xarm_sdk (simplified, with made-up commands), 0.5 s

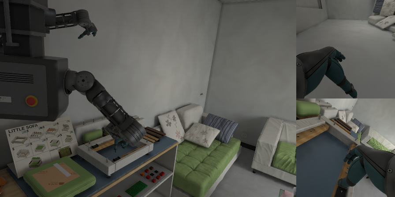R 370 -414 153, 1 2 -100, 74 -67 -1, 58, tips 15 10 124, 23 83 125, 6 84 125, -10 40 66. L 530 -138 912, 67 51 -54, -71 65 -27, 96, tips 15 12 123, 21 -106 124, 4 -106 125, -13 -107 122. Base. Camera -883 -466 864, 96 -9 -25, -7 -99 9
right.set_servo_cartesian([369.9, -413.5, 153.2, -179.7, -0.9, 47.7])
right.set_gripper_position(516)
right.move_thumb(14.7, 10.1, 124.3)
right.move_index(23.4, 83.2, 125.1)
right.move_middle(6.1, 83.5, 125.4)
right.move_ring(-10.0, 40.0, 65.6)
left.set_servo_cartesian([529.7, -138.1, 911.8, -153.5, 52.7, -110.6])
left.set_gripper_position(850)
left.move_thumb(15.1, 12.0, 123.1)
left.move_index(21.1, -105.7, 124.2)
left.move_middle(4.0, -106.2, 125.3)
left.move_ring(-12.5, -106.9, 121.5)
base.move(0.0, 0.0, 0.0)

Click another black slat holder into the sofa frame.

right.set_servo_cartesian([384.7, -418.4, 153.4, -179.7, -0.9, 47.7])
right.set_gripper_position(520)
right.move_thumb(14.8, 9.6, 124.3)
right.move_index(23.4, 83.4, 125.1)
right.move_middle(6.1, 83.2, 125.4)
right.move_ring(-10.0, 39.9, 65.3)
left.set_servo_cartesian([529.4, -138.4, 911.6, -153.5, 52.7, -110.6])
